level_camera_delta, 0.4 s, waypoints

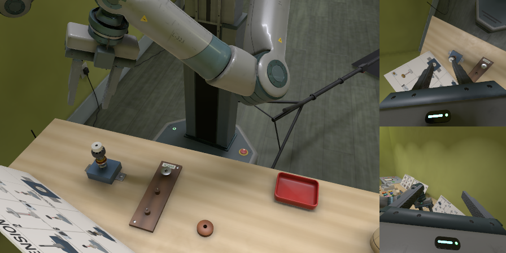R -358 75 708, 33 7 -94, -94 0 -33, 128. L -229 423 538, -41 91 1, 87 39 28, 60. Camera 1463, -2 69 73, 100 2 0

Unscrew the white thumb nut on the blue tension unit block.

R500500500500500500500 L476523519477571490500
